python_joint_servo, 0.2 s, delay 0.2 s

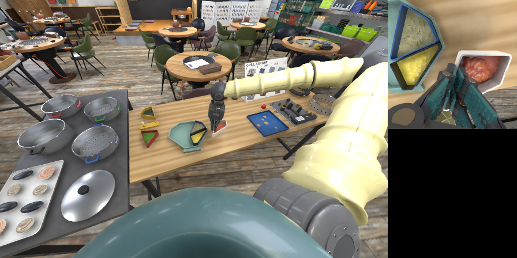R joints 132 68 37 129 -86 -71 -92, 548 -352 121, -1 -1 -100, -57 -82 1, 2. Torso joints 659. Camera 122 -33 684, 60 -27 -75, -41 -91 0
arm.servo_j([2.305, 1.180, 0.643, 2.252, -1.507, -1.240, -1.599])
arm.gripper.move(0.002)
torso.move(0.659)

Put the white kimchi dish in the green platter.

arm.servo_j([2.203, 0.933, 0.729, 2.209, -1.445, -1.122, -0.774])
arm.gripper.move(0.000)
